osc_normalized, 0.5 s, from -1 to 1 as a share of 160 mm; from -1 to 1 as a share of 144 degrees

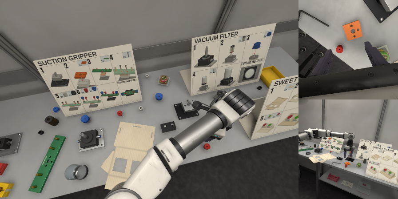R 600 -435 109, -1 1 -100, 55 -84 -1, 74. Base. Camera 603 -163 655, 41 -27 -87, -60 -80 -4

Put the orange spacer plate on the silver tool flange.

[0.096, -0.017, -0.274, -0.001, 0.001, 0.030, -0.35, 0.000, 0.000, 0.000]
